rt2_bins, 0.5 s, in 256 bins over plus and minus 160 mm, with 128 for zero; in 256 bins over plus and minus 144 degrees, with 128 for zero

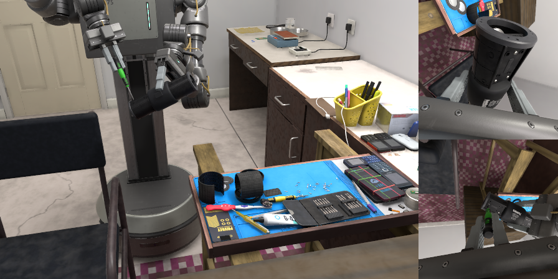R 492 -36 304, 43 31 -85, -44 89 11, 16. L 570 98 235, 72 -25 -65, 50 -46 74, 69. Camera 1620 47 611, -88 15 -46, 18 98 -3

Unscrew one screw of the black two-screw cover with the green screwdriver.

0 128 130 129 143 153 86 255 128 128 128 128 128 128 138
